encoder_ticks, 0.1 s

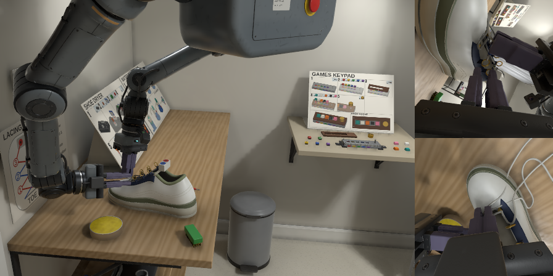R joints 59 2 -102 62 -54 -13 142, 424 64 100, -3 21 -98, 4 -98 -21, 5. L joints 42 25 -112 42 11 75 -30, 377 99 105, -24 -96 -15, 26 -21 94, 12. Torso joints 644. Base. Camera -542 642 648, 68 -64 -36, -68 -73 3
2717,2072,887,2748,1437,1902,3668,5,2523,2332,779,2522,2171,2899,1701,12,644,0,0,2048

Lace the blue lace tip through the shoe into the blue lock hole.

2712,2084,889,2777,1448,1869,3688,2,2524,2335,776,2535,2173,2889,1700,12,644,0,0,2048
